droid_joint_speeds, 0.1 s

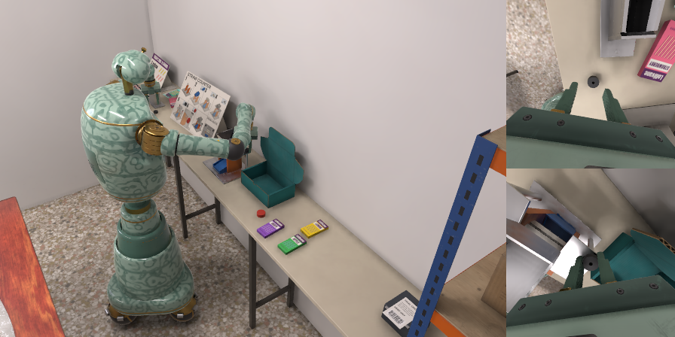R joints 80 31 -76 86 115 -116 38, 526 -165 136, 0 0 -100, 81 -59 0, 25. L joints 23 63 1 64 97 -116 89, 382 657 72, 1 -1 -100, 96 -27 1, 47. Torso joints 367. Base. Camera -442 -1697 1344, 44 68 -59, 84 -55 0

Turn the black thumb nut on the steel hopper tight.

[0.19, 0.03, -0.28, -0.07, 0.12, 0.26, 1.82, 0.87, 0.00, 0.00, 0.00, 0.00, 0.00, 0.00, 0.00, 0.57, 0.000, 0.000, 0.000, 0.00]
